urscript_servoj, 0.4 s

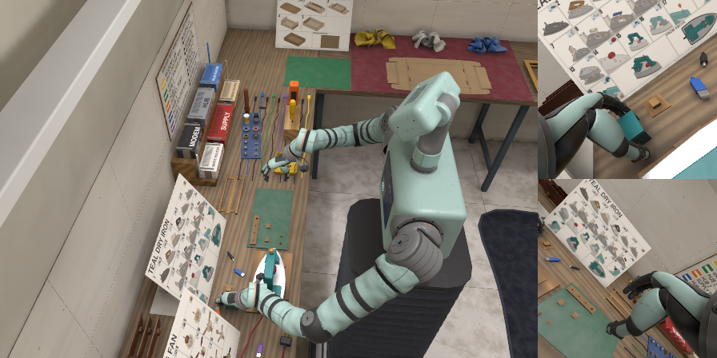R joints 15 41 -19 130 61 -111 77, 403 -231 269, 0 0 -100, 100 2 0, 52, tips 13 7 105, 20 72 105, 5 72 106. L joints 44 30 -75 63 30 -33 88, 519 135 24, 0 -23 -97, -100 1 0, 60, tips 12 -3 105, 20 -75 106, 6 -75 106. Torso joints 400. Base. Camera 292 877 1487, 8 -67 -74, -99 -11 -1
servoj([0.2690, 0.7216, -0.3385, 2.2684, 1.0679, -1.9443, 1.3442]) # right
rq_move(91) # right
set_thumb([0.013, 0.007, 0.105]) # right
set_index([0.020, 0.072, 0.105]) # right
set_middle([0.005, 0.072, 0.106]) # right
servoj([0.7595, 0.5300, -1.3162, 1.0978, 0.5241, -0.5760, 1.5316]) # left
rq_move(65) # left
set_thumb([0.012, -0.003, 0.105]) # left
set_index([0.020, -0.075, 0.106]) # left
set_middle([0.006, -0.075, 0.106]) # left
set_torso([0.400])
set_base([0.000, 0.000, 0.0000])

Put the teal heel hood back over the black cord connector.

set_thumb([0.013, 0.008, 0.105]) # right
set_index([0.020, 0.072, 0.106]) # right
set_middle([0.005, 0.071, 0.106]) # right
rq_move(98) # left
set_thumb([0.012, -0.007, 0.105]) # left
set_index([0.020, -0.071, 0.106]) # left
set_middle([0.005, -0.067, 0.106]) # left
set_base([0.000, 0.000, 0.0001])
